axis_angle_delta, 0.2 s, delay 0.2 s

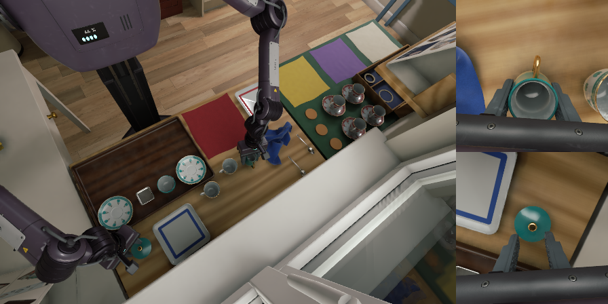R 539 -248 83, 15 7 -99, 43 -90 0, 35. L 479 279 27, 26 -7 -96, -25 -97 0, 50. Base. Camera 621 -41 886, -24 28 -93, 54 83 12

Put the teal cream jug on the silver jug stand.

right position: 0.0 0.0 0.0; rotation: 1.00 -0.05 0.08 0.1
left position: 0.0 0.0 1.3; rotation: 0.51 -0.84 0.19 0.1; gripper: 3.4
base: 0.0 0.0 0.0
